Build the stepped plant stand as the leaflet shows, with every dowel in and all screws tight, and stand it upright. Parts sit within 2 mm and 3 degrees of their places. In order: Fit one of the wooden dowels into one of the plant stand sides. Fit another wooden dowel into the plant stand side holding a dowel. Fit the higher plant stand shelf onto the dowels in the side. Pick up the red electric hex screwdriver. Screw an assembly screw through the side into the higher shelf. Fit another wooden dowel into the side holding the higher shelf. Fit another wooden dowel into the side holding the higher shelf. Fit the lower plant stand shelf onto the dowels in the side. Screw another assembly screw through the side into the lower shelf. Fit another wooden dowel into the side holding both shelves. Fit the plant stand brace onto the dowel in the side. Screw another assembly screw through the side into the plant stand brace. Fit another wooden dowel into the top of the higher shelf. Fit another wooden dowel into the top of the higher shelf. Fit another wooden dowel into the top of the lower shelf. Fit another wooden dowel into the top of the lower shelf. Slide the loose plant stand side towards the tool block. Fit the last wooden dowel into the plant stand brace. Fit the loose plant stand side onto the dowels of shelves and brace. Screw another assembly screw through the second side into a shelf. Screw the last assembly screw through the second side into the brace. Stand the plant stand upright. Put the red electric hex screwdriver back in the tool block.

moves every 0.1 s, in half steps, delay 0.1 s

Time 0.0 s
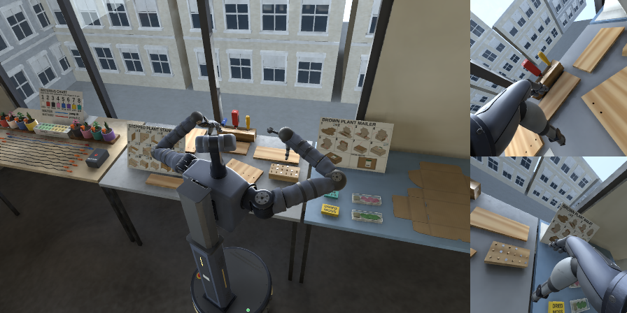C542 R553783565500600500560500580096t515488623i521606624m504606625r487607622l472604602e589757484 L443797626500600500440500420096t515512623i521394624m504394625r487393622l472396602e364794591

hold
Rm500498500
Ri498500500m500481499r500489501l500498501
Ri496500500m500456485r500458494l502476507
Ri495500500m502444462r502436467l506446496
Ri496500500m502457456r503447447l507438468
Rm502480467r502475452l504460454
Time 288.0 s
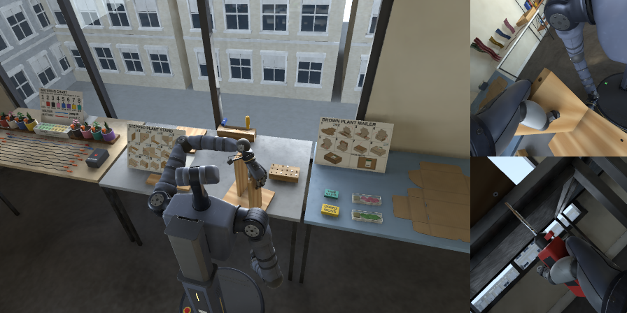C542 R495899528451493587585473545000t524533625i521547613m506533595r492532595l474544604e516856425 L502796518498600502436498577009t523469624i520442625m502449623r488453620l472448609e413752556

hold
Lt499448465
Lt498448466m500510495r500501499
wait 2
L498500502498506498500r500502499
L500496502498508498500
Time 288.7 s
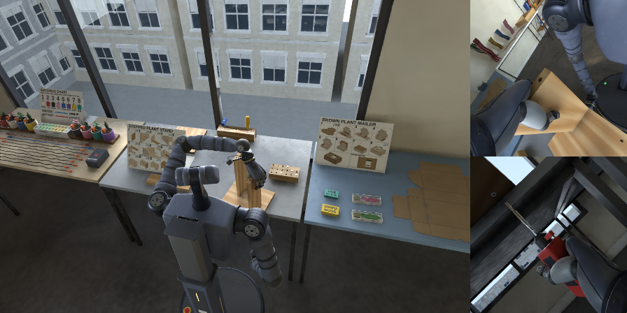C542 R494899528451493587585473545000t524533625i521547613m506533595r492532595l474544604e516856425 L501796517498600502437498577009t523469624i520442625m505447624r488453620l472448609e413753556

L504496502498510496500
L506496502498512496500t497448466r500500501
L506496500498512496500
L504496500498510496500i499532482m500509495r500498501
L496500498498508496500t495448466m500508496r500496501
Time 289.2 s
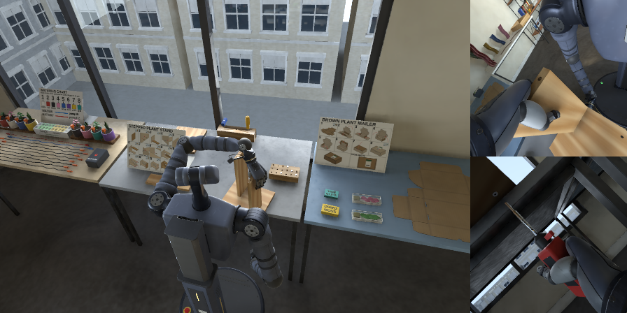C542 R494899528451493587585473546000t524533625i521547613m506533595r492532595l474544604e516856425 L502796518498600502443498582009t524469624i520442625m505449623r488453620l472448609e415754556

L490504496
L490506496r500501499
L494506498498504498500t494447466r501505498
hold
L498506500498504496500
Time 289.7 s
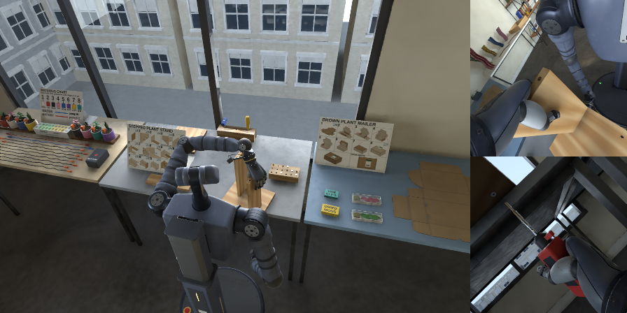C542 R494899528451493587585473546000t524533625i521547613m506533595r492532595l474544604e516856425 L501796517498600501445498583009t523469624i520442625m504449623r489453619l472448609e415754556

Lr499499500
hold
L498504500
L500500502498506496500
L502496502498508496500
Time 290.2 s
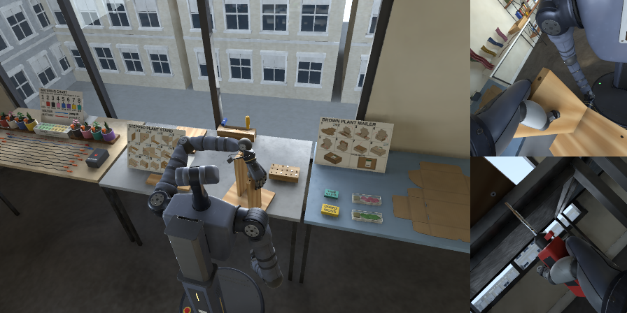C542 R494899528451493587585473545000t524533625i521547613m506533595r492532595l474544604e516856425 L501796517498600501445498584009t523469624i520442625m504449623r488453619l472448609e415754556

L504496502498510496500
L506496502498510496500
L506496502498512496500
L504498502498512496500
L498502500t493448465i499533480
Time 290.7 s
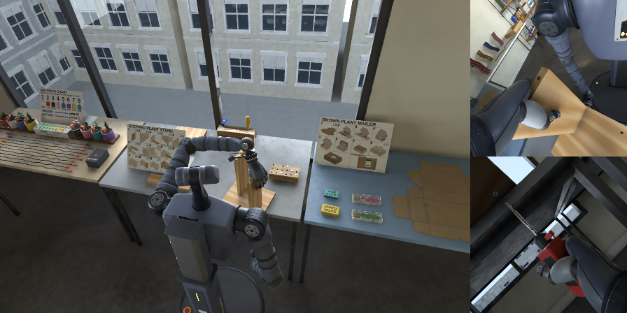C542 R494899528451493587585473546000t524533625i521547613m506533595r492532595l474544604e516856425 L502796518498600502452497588008t525469624i520441625m504449623r488453619l472448609e418756555

L492506496498506496500
L490506496
hold
hold
hold
L500500502498508496500
